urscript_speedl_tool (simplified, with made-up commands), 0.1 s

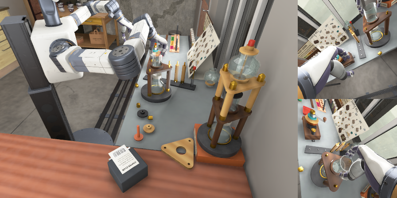R 48 437 977, 1 100 0, 80 0 60, 64, tips 15 7 125, 24 86 125, 7 86 126, -10 42 57, -22 41 51. L -131 436 1219, -2 100 -1, -99 -2 11, 45, tips 15 -17 125, 24 -77 126, 6 -77 125, -10 -40 66, -21 -39 60. Base. Camera 710, 0 61 79, 100 0 0

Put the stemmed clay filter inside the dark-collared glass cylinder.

right: speedl(in_tool([0.000, 0.000, 0.000, 0.00, 0.00, 0.00]), a=5)
right: rq_move(72)
right: set_thumb([0.000, 0.000, 0.000])
right: set_index([0.000, 0.000, 0.000])
right: set_middle([0.000, -0.011, 0.000])
right: set_ring([0.000, 0.000, 0.000])
right: set_little([0.000, 0.000, 0.000])
left: speedl(in_tool([0.000, 0.000, 0.000, 0.00, 0.00, 0.00]), a=5)
left: rq_move(134)
left: set_thumb([0.000, 0.000, 0.000])
left: set_index([0.000, 0.000, 0.000])
left: set_middle([0.000, 0.000, 0.000])
left: set_ring([0.000, 0.000, 0.000])
left: set_little([0.000, 0.000, 0.000])
set_base([0.000, 0.000, 0.00])
